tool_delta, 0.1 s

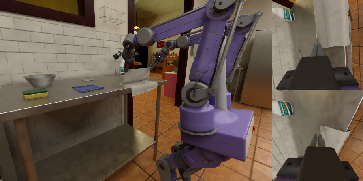R 128 85 1116, -55 76 36, 53 65 -55, 6. L -71 85 917, -15 71 69, 54 64 -55, 2. Camera 1102, 0 25 97, 100 -2 0

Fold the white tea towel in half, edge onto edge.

R501457507489500502499 L497455506490500496498
